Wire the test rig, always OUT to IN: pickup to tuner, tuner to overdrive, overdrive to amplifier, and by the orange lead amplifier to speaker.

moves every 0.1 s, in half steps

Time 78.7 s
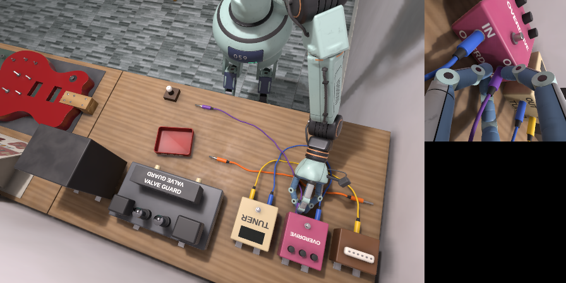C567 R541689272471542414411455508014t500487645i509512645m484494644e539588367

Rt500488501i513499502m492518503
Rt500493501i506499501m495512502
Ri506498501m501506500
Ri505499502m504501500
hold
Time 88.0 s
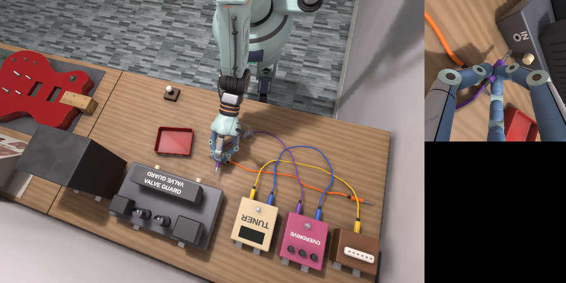C567 R482685312475564427408462498007t500488647i506504643m489509648e502562383

R496514483500500500500
Rt500505497i502501501m504493497
Rt500503498i503502502m503494498
hold
R499498498t500504498
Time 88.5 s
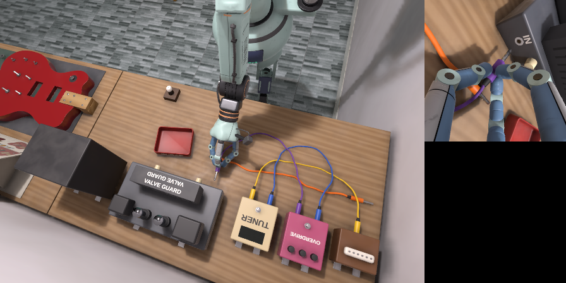C567 R481687308475564427408462498009t500487647i508505644m488509648e501564381

R494498484496498501500
R491498474494496502500
R493500480496496501500
hold
hold
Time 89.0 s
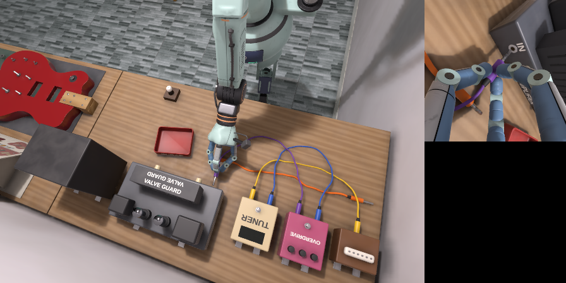C567 R480687304477562425408461497010t500487646i509505645m488509648e500566380

hold
hold
R498500494
R495500488
R494500487
R494498487
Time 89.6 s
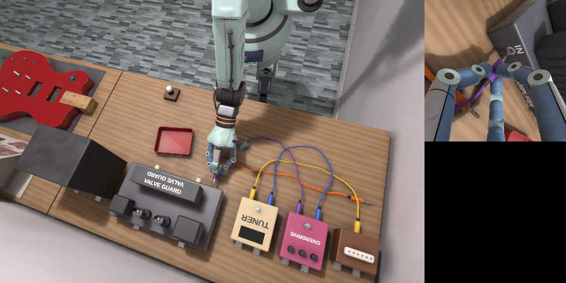C567 R479687302477562425408461497010t500487646i509505645m488509648e500567379

R496498485
R496500485
hold
Rm504496498
hold
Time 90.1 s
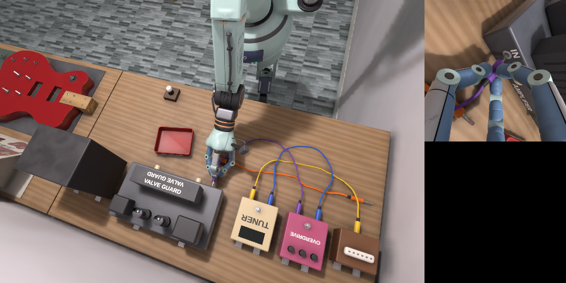C567 R478687300477562425408461497010t500487646i509505645m488509648e499567379

hold
R500504500493502504500t500502499m502498499
R501510502484502506500t500499500m500499500
R501514502480502507500t500498500i502501500m498501500
R500514503480502507500t500499500i501500500m499500500
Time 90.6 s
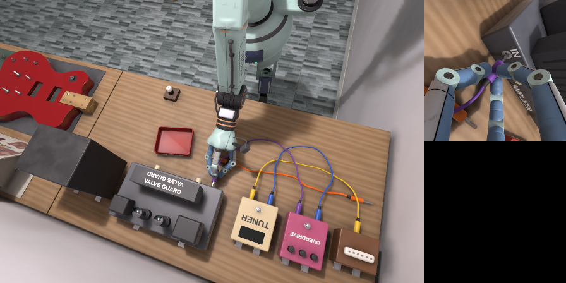C567 R478688300474554420409458502012t500486647i509505645m487510648e499571375

R501514504480502507500t500498500i502501500m497501500
R501512504482502507500t500498500
R501508504490500503500i501501500
R501504502496500501500
hold
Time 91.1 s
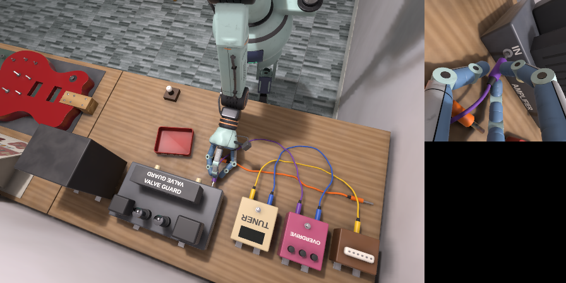C567 R478690301471542414411455508018t500483647i514508646m484511648e499578371

Ri498499499
Rt500505500i501501500m507494498
Ri501501501
Rt500505500
Rt500501500m502498499
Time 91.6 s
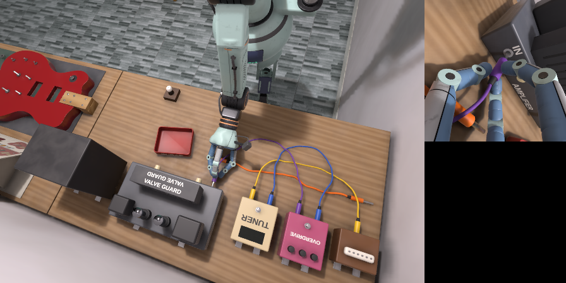C567 R478690301471542414411455508013t500487647i515509647m489507647e499578371

R499500498t500515492i480489488m520488487
Rt500528480i465480470m535480468
Rt500536470i458476455m542476452
R498498494i458476455m541477453
R495498488t500533473m539476455
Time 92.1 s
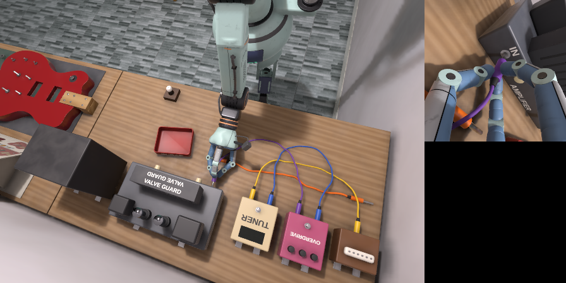C567 R478689301471541414411455508008t500491644i514508646m492507645e499578371

R495500481
R491502474t500532474i458476454m539476456
R489502465t500533473i459476457m540476455
R486502459
R484504453i461477460
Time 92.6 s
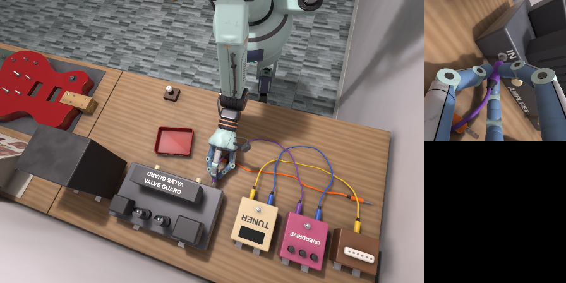C567 R478688299471541414411455508008t500488645i511506642m489502645e499578371

R483506449
Ri463478463
R489504478
hold
hold
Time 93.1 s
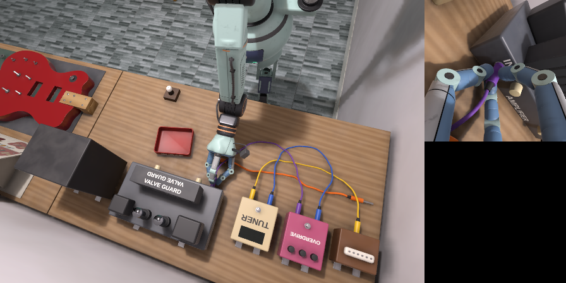C567 R477689294471541414411454508008t500489645i508508642m487500646e499579370

R495504494
R497504503
R497504503
Rt500527481i471480474m537484467
Rt500510495i489492493m515494492
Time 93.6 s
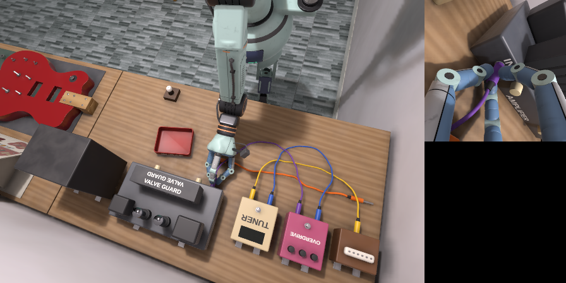C567 R477689295471541413411454508008t500489645i509509643m487500646e499579370

Rt500499500i501500500m499500500
Rt500497500i502502500m497501500
Rt500495499i504503500m496502499
Rt500494500i509504502m494507499
Rt500493501i512504503m496508500
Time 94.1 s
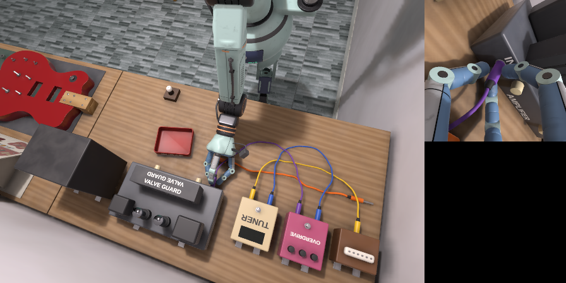C567 R476689295471542414411455508018t500483645i513511643m483503646e499578370

Rt500496502i507501503m498507501
Ri501499502m500504501
hold
Ri498498501
hold
hold
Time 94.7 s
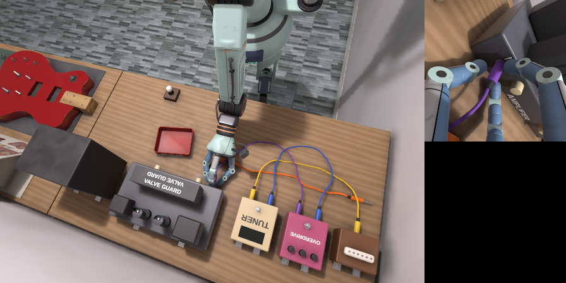C567 R476689295471542414411455508027t500479647i518511647m481510647e499578370

R503482513m501500500
R508462528500502500500
R503450537502514496500
R495450541505526493500
R490460537506532492500
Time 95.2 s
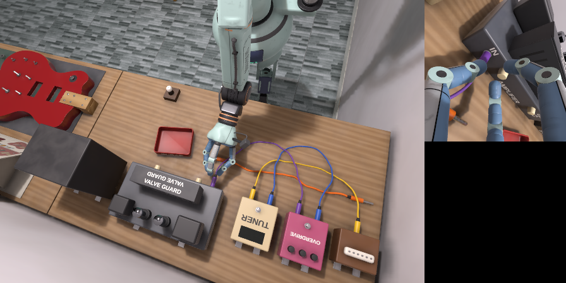C567 R476680302464544418411457516026t500479647i518511647m482510647e502568377

R481470534506534492500
R476478531506536492500
R474482528505536490500
R472488523505536490500
R471490522506536492500
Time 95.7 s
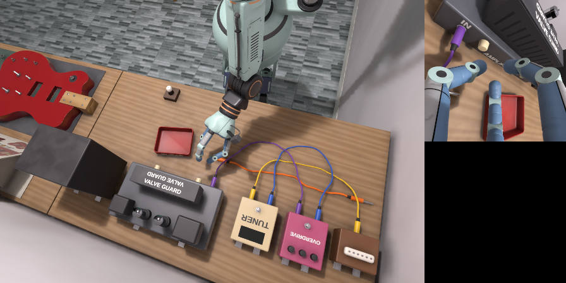C567 R469674311444552436417463542026t500479647i518511647m482510647e506560384

R470494520506534492500
R470496517506534492500
R469498519506536492500
R470498517505536490500
R469498519505536490500
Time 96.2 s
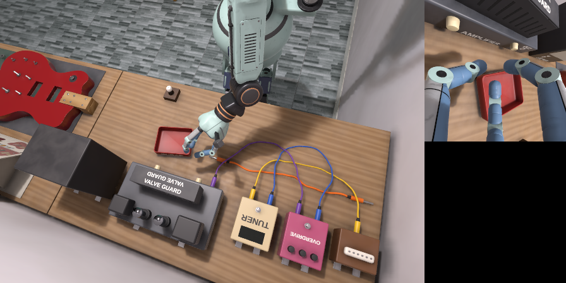C567 R460673317431560459432466565026t500479647i518511647m482510647e507559385

R467498520506534492500
R466498518506534492500
R464500520505534493500
R463502521505536493500
R460504524505536490500
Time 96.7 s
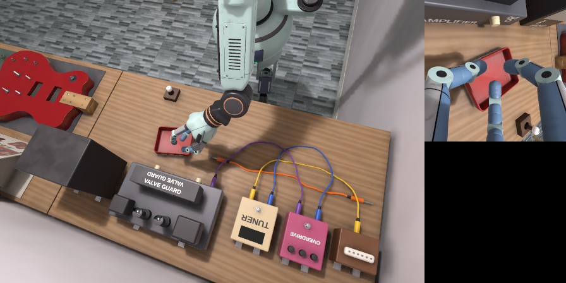C567 R451673324427567486454467582026t500479647i518511647m482510647e504561384

R457506526505534490500
R452508530506532492500
R454510529505524493500
R458512528503516497500
R474508519
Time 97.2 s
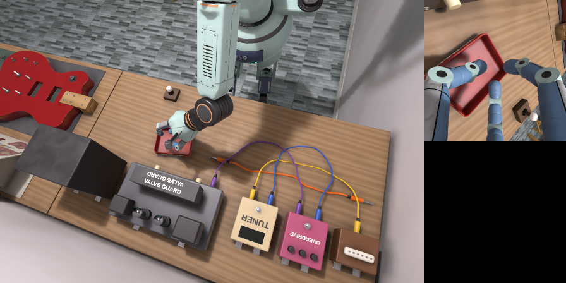C567 R439676332431572507473465590026t500479647i518511647m482510647e497564382

R492502506500502500500
hold
hold
R486516499
R470534499
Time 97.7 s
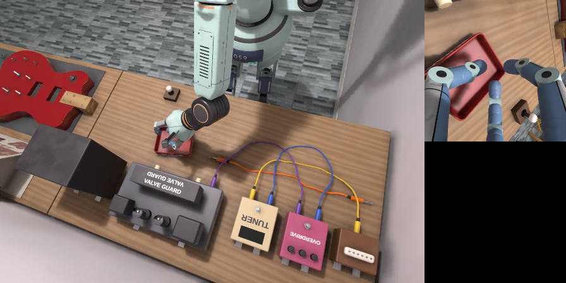C567 R437677333431572508474465590026t500479647i518511647m482510647e496565381

R462550498500502500500
R463556497
R476552499500502500500
R488540502
R498522513
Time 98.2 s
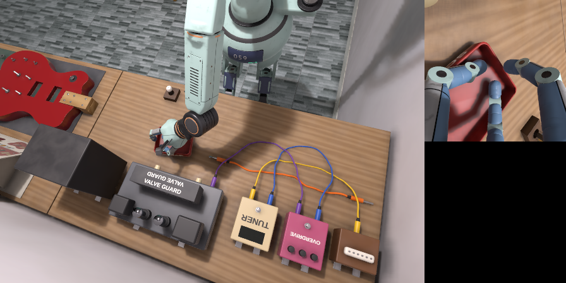C567 R429690333431572509476465591026t500479647i518511647m482510647e490575375

R501506523
R501500533
R501500538
R501500541m500501500
R501500541
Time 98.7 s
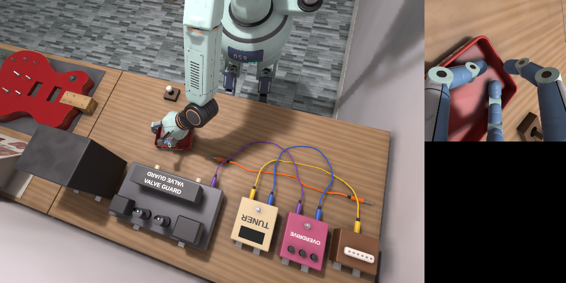C567 R430691341431572509476466591025t500479647i518511647m482510647e490571378

R498500535
R499498524m499501500
R500484506
R498468491
R498450486
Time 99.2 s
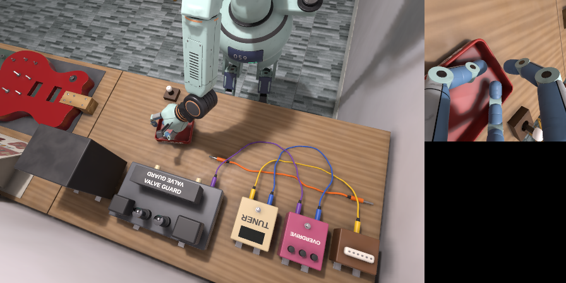C567 R429688345431572509476466591026t500479647i518511647m482511646e490567381

R498444488
R499462493
Rm500499500
hold
hold
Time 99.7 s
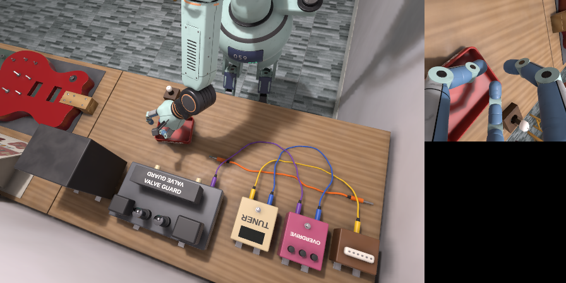C567 R429680344431572509476465591026t500479647i518511647m481510646e491563385

R519498492
R541496481500502500500
R561492470501504502500
R576492462501506502500
R585490458500506503500
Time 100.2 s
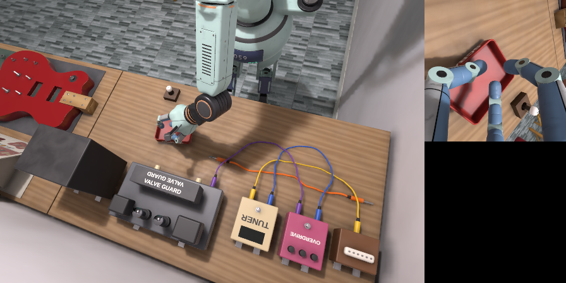C567 R441678338431571511478465591026t500479647i518511647m481510646e498564382

R586490459500508503500
R587488458501508502500
R586490456500508500500
R588490455500510500500
R587490458501510502500
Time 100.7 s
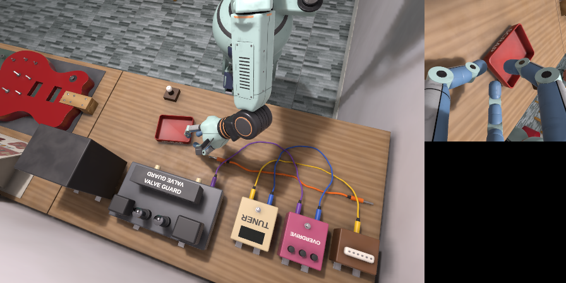C567 R465675326431570516486465592026t500479647i518511647m481510646e510568376

R589492456501508502500
R587494458500508503500
R586500456500508503500
R586510456501508502500
R583520459
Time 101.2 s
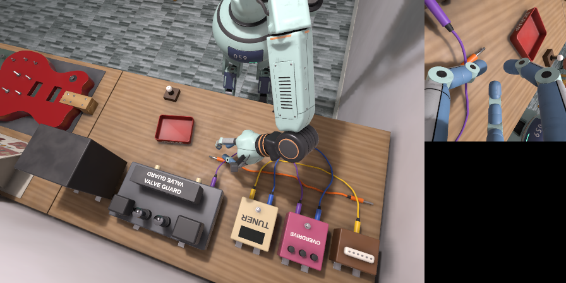C567 R489675315431568522494464593026t500479647i518511647m481510646e522579369

R576526462500504500500
R561528470
R544526478
R522514489
hold
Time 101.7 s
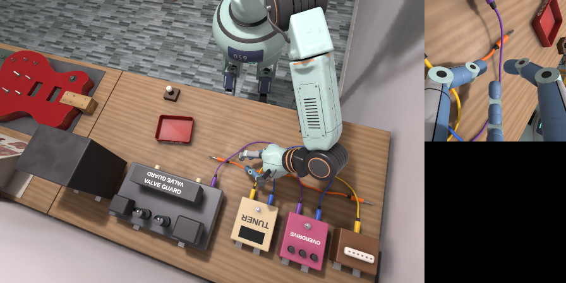C567 R504681308431568524496463593026t500479647i518511647m481510646e530591364

R500500500
hold
R497500500
R483504504
R469506510
R456510513
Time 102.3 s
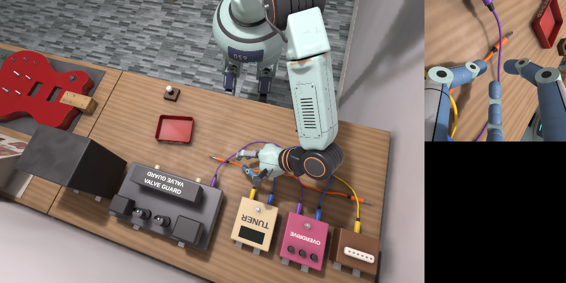C567 R500682309431568524496464593026t500479647i518511647m481510646e528590364

R446512517
R436514520500502500500
R429516521
R426518521
R433524520500502500500
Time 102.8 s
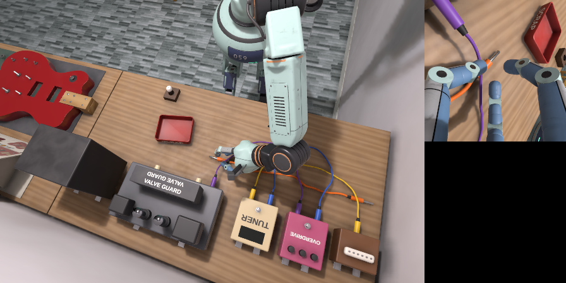C567 R483686314431568524497464593026t500479647i518511647m481510646e519586365

R461536512
R493546504
R516532494
R529514491
R528508492
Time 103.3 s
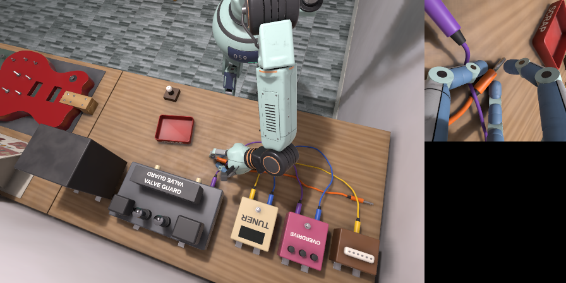C567 R481693314431568525498464593024t500481646i518511647m482510646e518591362

R520508493
Rt500503501i495497500m504497501
R507506499m507494501
Rt500502501i495497500m503497500
Rt500501501i495497500m500498500
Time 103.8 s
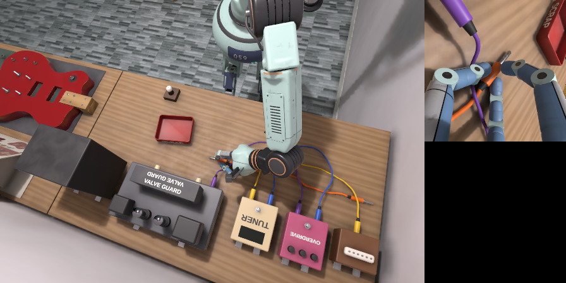C567 R483694314431568525498464593015t500485646i514508647m487509648e519592362

Ri498499499m502497498
Rt500503499i495497497m507494497
Rm508494497
Rm507494497
hold
